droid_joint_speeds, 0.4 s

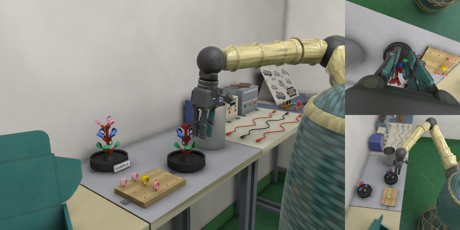R joints 133 60 64 129 108 83 -116, 563 -238 964, 12 2 -99, 0 100 2, 22. Torso joints 472. Camera 41 515 1261, 63 -73 -26, -76 -65 -2

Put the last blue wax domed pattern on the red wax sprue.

[-0.03, -0.04, -0.02, -0.05, -0.02, 0.00, -0.01, 0.82, 0.000]
